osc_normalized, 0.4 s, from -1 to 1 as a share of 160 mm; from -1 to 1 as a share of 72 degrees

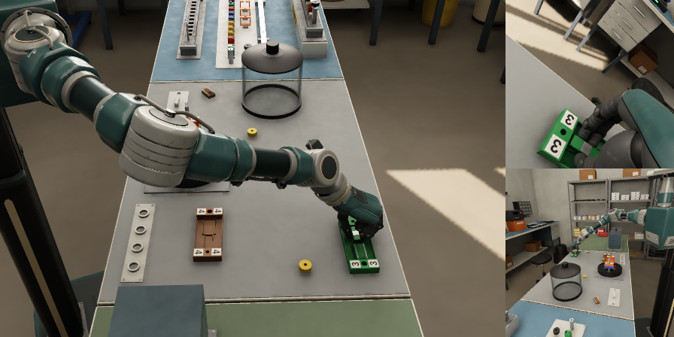R 583 -468 20, 1 -1 -100, 95 -30 1, 12, tips 15 32 125, 23 60 125, 6 58 124, -10 42 56, -22 42 51. Base. Camera 106 -1089 832, 28 71 -65, 93 -37 0

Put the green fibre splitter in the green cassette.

[0.000, 0.000, 0.000, 0.000, 0.000, 0.000, 0.61, 0.000, -0.024, 0.002, 0.001, 0.018, 0.001, 0.006, 0.023, 0.000, 0.000, 0.000, 0.000, 0.000, 0.000, 0.000, 0.000, 0.000, 0.000]
